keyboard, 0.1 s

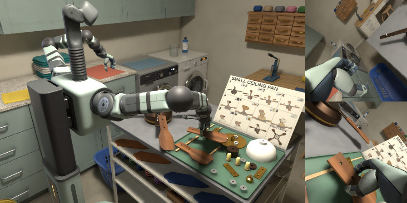R 248 635 998, 1 100 0, 40 0 92, 39, tips 12 13 105, 20 64 105, 5 64 105, -8 35 47. L -286 429 1460, 0 100 0, -59 0 -80, 48, tips 13 -9 104, 17 -70 106, 4 -70 105, -10 -71 103. Base. Camera 712, -1 42 91, 100 1 0

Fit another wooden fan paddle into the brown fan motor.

R> d2 r8 w1 q4 x14
